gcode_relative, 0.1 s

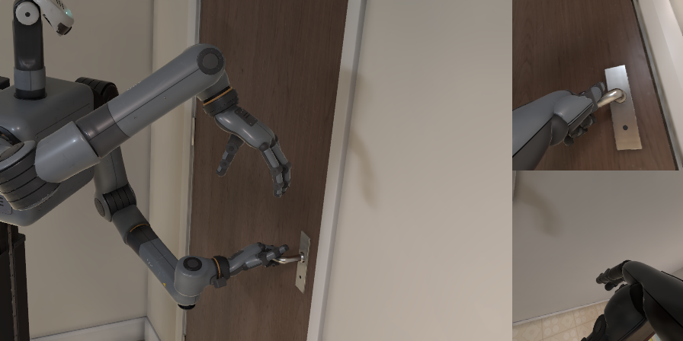R 597 -129 1374, 0 0 -100, 100 0 0, 96, tips 17 -13 122, 29 106 124, 6 107 125, -18 107 121. L 566 232 958, 77 36 -52, -16 -69 -71, 0, tips 67 -95 78, 26 -55 78, 6 -53 77, -14 -56 89. Camera 1019 -1392 2004, -28 86 -42, 94 34 7

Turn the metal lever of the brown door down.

T2 G91 G1 X2.3 Y-3.5 Z-2.5 A-3.2 B-1.4 C-0.7 S0.0
T2 M100 (ring) 0.0 0.6 -1.2
